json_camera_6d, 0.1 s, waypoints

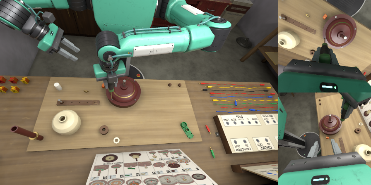R -279 -168 554, 56 38 74, 7 87 -49, 44. L -126 -35 563, -16 50 85, 93 -22 30, 29. Base. Camera 694, 15 -49 -86
{"right": {"position": [-0.279, -0.168, 0.554], "rotation": [0.828, -0.328, -0.455, 0.072, 0.866, -0.495], "gripper": 0.044}, "left": {"position": [-0.126, -0.035, 0.563], "rotation": [-0.335, -0.839, 0.428, 0.929, -0.220, 0.297], "gripper": 0.029}, "base": [0.000, 0.000, 0.000]}

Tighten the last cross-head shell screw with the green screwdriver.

{"right": {"position": [-0.280, -0.168, 0.555], "rotation": [0.829, -0.327, -0.455, 0.069, 0.866, -0.496], "gripper": 0.044}, "left": {"position": [-0.128, -0.033, 0.565], "rotation": [0.158, -0.841, 0.518, 0.976, 0.213, 0.048], "gripper": 0.000}, "base": [0.000, 0.000, 0.000]}
